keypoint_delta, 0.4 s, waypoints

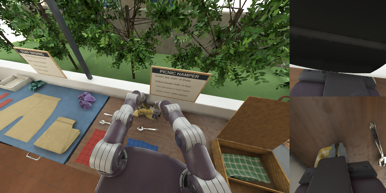R 106 869 483, -1 100 1, -41 1 -91, 12. L -13 864 683, 10 92 37, 97 0 -25, 12. Base. Head 15 48. Camera 882, 0 74 67, 100 0 0

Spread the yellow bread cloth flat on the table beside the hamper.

R499504500500500491505500502 L500505500488501501511500495 B500501500
